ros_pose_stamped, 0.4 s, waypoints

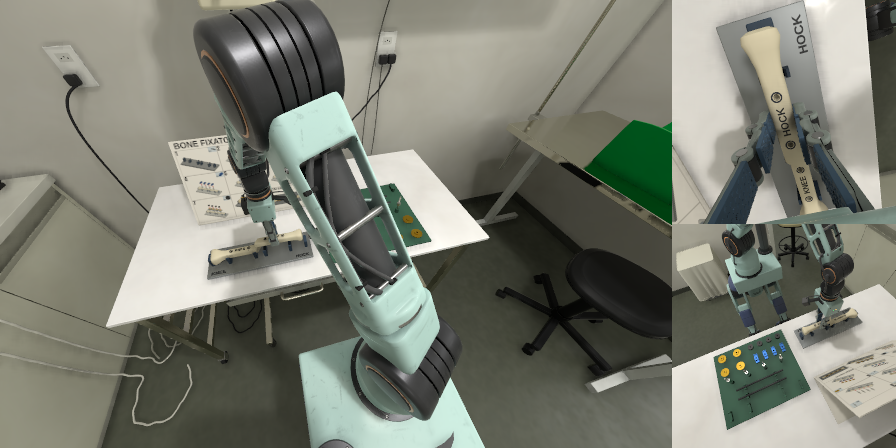R 463 198 847, -1 0 -100, -100 1 1, 23. Base. Camera -5 115 1421, 62 -16 -76, -26 -97 0
pose: {position: {x: 0.4633, y: 0.1982, z: 0.8470}, orientation: {x: 0.705, y: -0.709, z: -0.006, w: 0.004}}
gripper: {position: 0.0228}
base: {forward: 0.0000, left: 0.0000, turn_left: 0.000}

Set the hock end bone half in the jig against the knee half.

pose: {position: {x: 0.4635, y: 0.1985, z: 0.8365}, orientation: {x: 0.705, y: -0.709, z: -0.005, w: 0.004}}
gripper: {position: 0.0002}
